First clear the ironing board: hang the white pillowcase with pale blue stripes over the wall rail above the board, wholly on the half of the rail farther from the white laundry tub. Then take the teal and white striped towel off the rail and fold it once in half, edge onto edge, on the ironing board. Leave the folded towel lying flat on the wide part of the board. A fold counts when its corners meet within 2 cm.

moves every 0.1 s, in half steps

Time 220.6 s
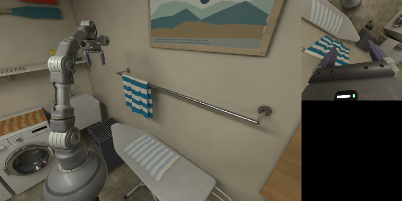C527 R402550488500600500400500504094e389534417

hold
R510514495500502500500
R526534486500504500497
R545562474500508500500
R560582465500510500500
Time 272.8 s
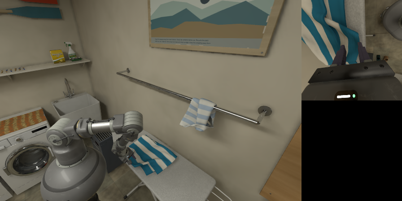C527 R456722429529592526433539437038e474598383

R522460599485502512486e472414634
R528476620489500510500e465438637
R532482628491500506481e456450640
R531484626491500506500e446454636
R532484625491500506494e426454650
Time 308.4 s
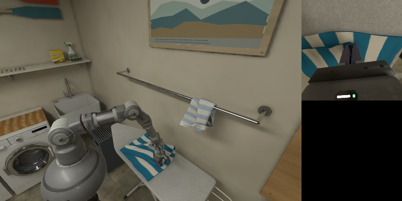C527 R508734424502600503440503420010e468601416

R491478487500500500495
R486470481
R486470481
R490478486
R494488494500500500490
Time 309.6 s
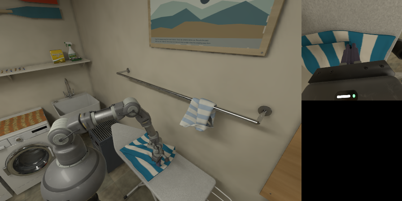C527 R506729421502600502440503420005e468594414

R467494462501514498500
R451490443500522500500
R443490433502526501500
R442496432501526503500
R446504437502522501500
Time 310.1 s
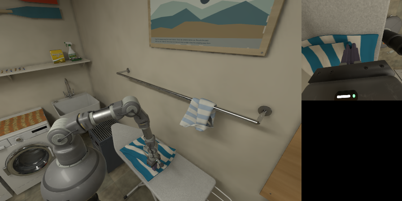C527 R497728410503600503429504430005e469589406

R452516445500514500500
R460524455500508500500
R465532461
R471532467499502502510
R479524477
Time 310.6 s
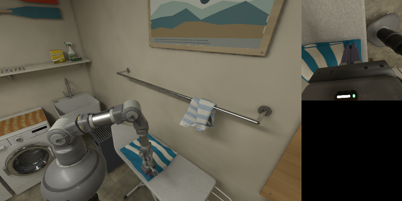C527 R488733400503600503425504434005e472591396

R490510489500500500526
R496502495
R497500498500500500531
R495500497
R492500495
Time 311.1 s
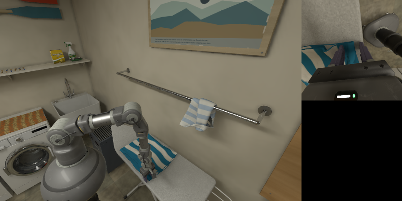C527 R487734399503600502425504434046e472592395

R488500490
R487500487
R485500486
R486496489
R489472491
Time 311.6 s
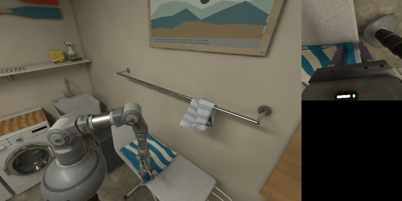C527 R484734397503600502425504434046e472592392

R493444496
R498416499
R495404504
R488406523
R474418548
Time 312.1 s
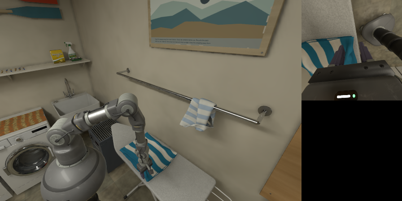C527 R483719397503600503425504434046e468576393

R459446578499498502500
R447472601498496503500
R441492614
R439498618498498503500
R440498616498498503500
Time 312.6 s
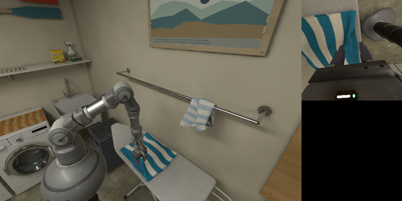C527 R473712417502600501426502433046e460569412

R443498611499496502500
R451498595499496502500
R462500575
R475500546
hold
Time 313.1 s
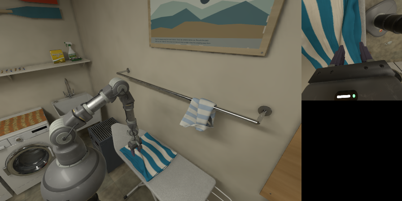C527 R463712436500600500427500432046e451569430

hold
hold
hold
R501522498500500500497
R502546497501500498495
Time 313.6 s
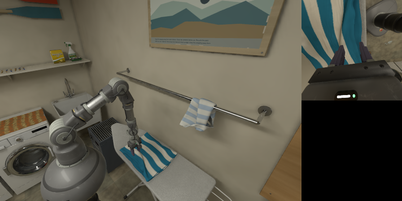C527 R463712437500600500427501432046e451570430

R505572496502500497500
R506582494
R505578496504500498500
R502568497
R501558498
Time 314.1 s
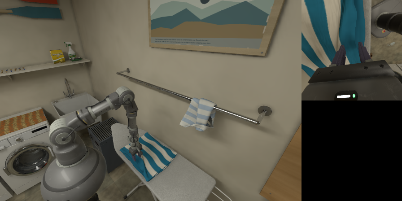C527 R464728436502600502427502432041e458585429

R498550499501500498500
R500532500
R500516500501500498486
hold
R503500502500500500472
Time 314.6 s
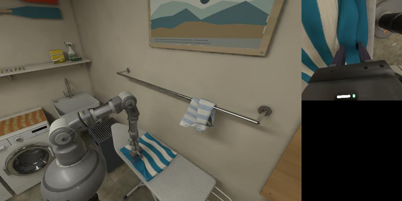C527 R464735436503600502427503432038e460591429

R504500505
R506500509500500500492
R508500510500500500494
R511500509
R511500509
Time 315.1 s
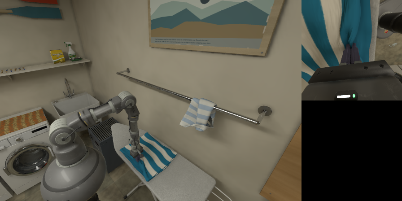C527 R465734437502600502427503432006e459591430

R509500508
R506500506
R505500503
R503500502
R502498501
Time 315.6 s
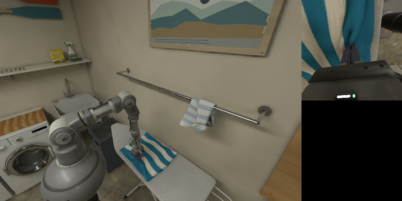C527 R467734438502600502427503432006e459592431

R493488496
R488478490
R484470485
R485470483
R489480488
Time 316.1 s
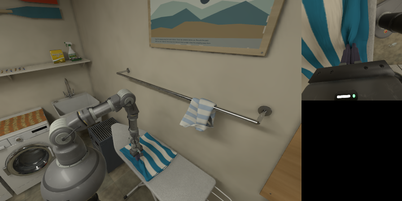C527 R465730436502600502427503432006e459587429

hold
R497496498
hold
hold
R500500500
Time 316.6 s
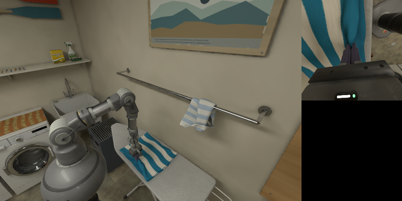C527 R464729436502600502427503432006e459586429

R493504496
R484514485
R476522478
R475528477
R482526484501500498509
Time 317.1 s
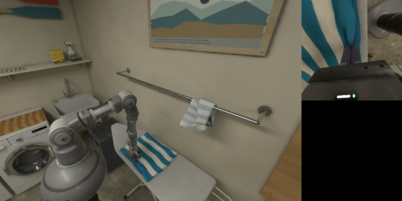C527 R460733432502600502427503432006e461589427

R488516490
hold
hold
hold
R500500500
R500500500500500500516
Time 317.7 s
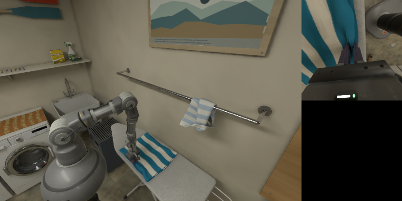C527 R459734432503600503427504432015e462591426

R498500499
R497500498500500500515
R494500494e505500492
R491500492e508502488
R489500488
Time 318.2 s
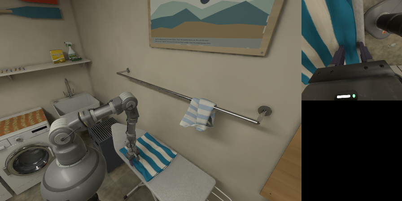C527 R458734431503600503427504432046e462591425

R485500486
R485500486
R486484489
R491458492
R498430496
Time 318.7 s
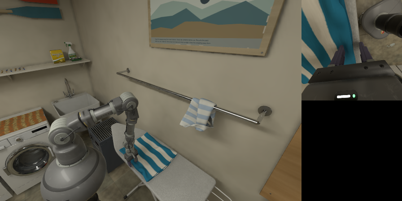C527 R456732428503600503427504432046e463589423

R498408499
R500398500
R501394503
R501402520499500502500
R504416550
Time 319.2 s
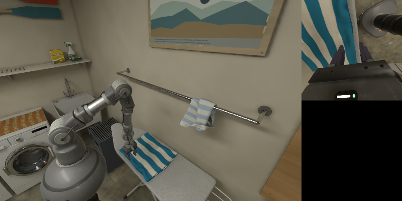C527 R456712429503600503427504432046e455568422

R507442583498500503500
R510468606495500504500
R511486609
R508496595496500502500e434514581
R505498567e454512554
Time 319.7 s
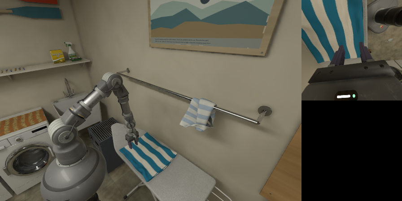C527 R458704448501600500427501432046e440563438

Re473508530
R503498514
hold
hold
hold
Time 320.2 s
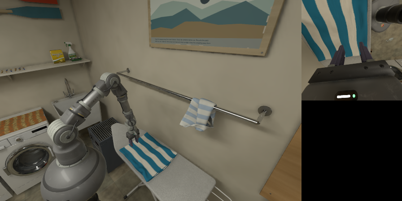C527 R458704453500600500427500432046e436564442

R493478500500500500510
R488454500500500500526
R481424500
R475408498500500500540
R472400499499500502500
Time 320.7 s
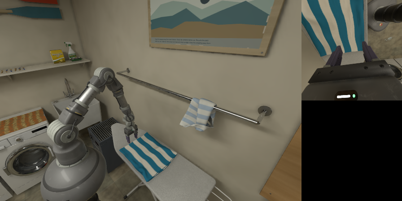C527 R455691453501600501427501432073e430555440

R474402500499500502532
R478416500
R483434501
R488460500
hold
